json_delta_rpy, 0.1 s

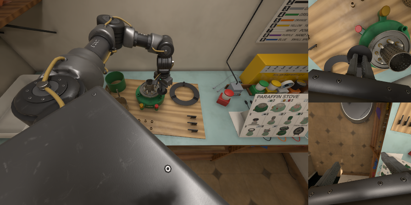R 375 -274 444, 0 0 -100, 48 88 0, 110. L 510 364 183, 0 -1 -100, 7 100 -1, 12. Base. Head 43 56. Camera 102 50 780, 41 39 -83, 69 -73 0

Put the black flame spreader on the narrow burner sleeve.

{"left": {"position": {"x": 4.1, "y": 18.7, "z": 12.4}, "rotation": {"roll": -0.1, "pitch": 0.0, "yaw": 2.5}, "grip": 0.00}}
